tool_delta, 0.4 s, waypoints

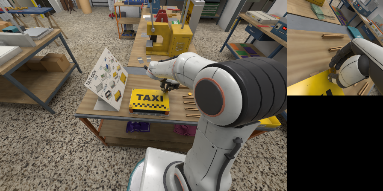R 173 609 554, 5 100 0, 81 -4 58, 19, tips 21 44 177, 34 83 179, 9 86 178, -14 57 94, -30 55 85. Base. Head 11 51. Camera 708, 0 78 63, 100 0 0

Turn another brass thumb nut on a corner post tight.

R500500503499500557481t503523492i498487496m499488496r500500494l501502494 B500500500 E497500
